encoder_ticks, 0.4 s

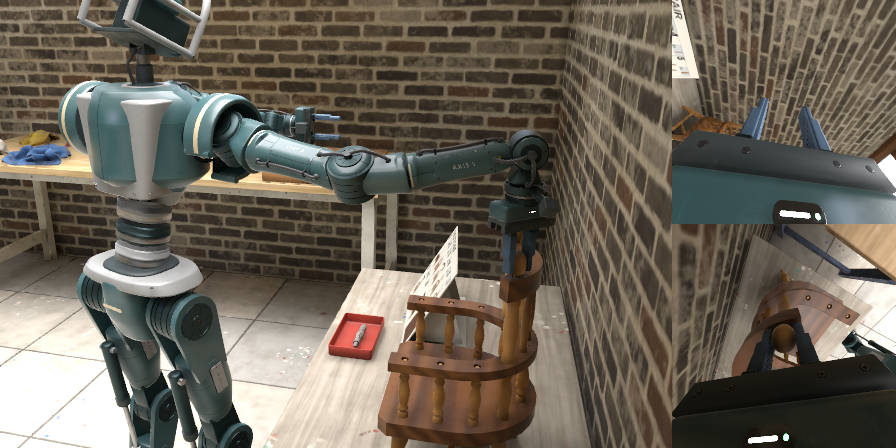R joints -44 80 74 39 62 -102 -122, 153 -808 529, 0 0 -100, -86 50 0, 29. L joints 94 13 -118 53 44 41 -30, 659 -71 627, 29 -96 0, 0 0 100, 44. Torso joints 494. Base. Camera -907 -1137 965, 78 53 -32, 56 -83 0
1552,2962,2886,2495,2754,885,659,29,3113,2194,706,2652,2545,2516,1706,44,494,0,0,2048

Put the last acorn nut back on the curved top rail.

1631,2953,2851,2501,2711,874,1298,0,3113,2194,706,2653,2545,2515,1705,44,494,0,0,2048
